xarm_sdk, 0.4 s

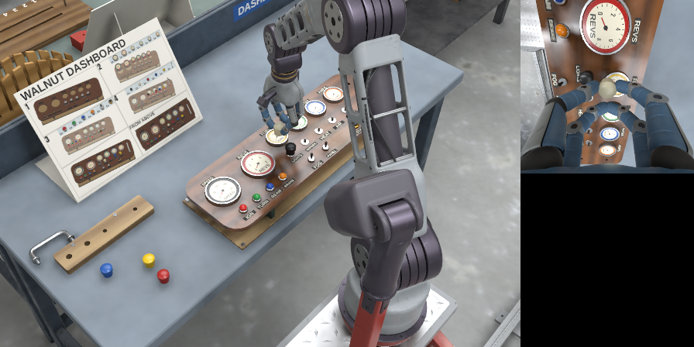R 731 -213 136, 0 0 -100, 99 11 0, 19, tips 18 -17 146, 18 18 146, -18 5 145, -18 -5 146. Base. Camera 0 626 1184, 46 -48 -74, -72 -69 0
arm.set_servo_cartesian([731.0, -212.5, 135.9, -180.0, 0.2, 96.2])
arm.set_gripper_position(128)
arm.move_thumb(18.4, -16.8, 145.8)
arm.move_index(18.4, 18.2, 145.9)
arm.move_middle(-18.4, 4.8, 145.2)
arm.move_ring(-18.4, -4.8, 145.7)
base.move(0.0, 0.0, 0.0)

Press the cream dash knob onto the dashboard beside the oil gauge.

arm.set_servo_cartesian([692.6, -267.5, 117.0, -179.4, 0.6, 90.2])
arm.set_gripper_position(29)
arm.move_thumb(18.4, 6.9, 134.0)
arm.move_index(18.4, -15.9, 128.7)
arm.move_middle(-18.4, -26.2, 124.2)
arm.move_ring(-18.4, 26.2, 124.7)
base.move(0.0, -0.1, 0.0)
